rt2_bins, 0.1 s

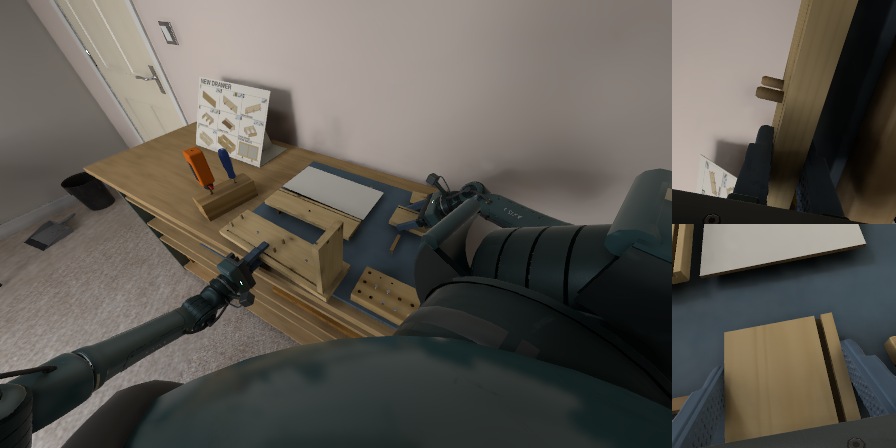R 351 -560 35, 67 24 -70, 36 -93 2, 85. L 516 -150 44, 30 -95 1, 0 -1 -100, 18. Base. Head -40 46. Camera 91 -51 548, 53 -45 -72, -64 -77 0

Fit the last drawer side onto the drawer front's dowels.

0 128 128 136 128 128 128 81 128 128 128 128 128 128 255 128 128 128 128 128
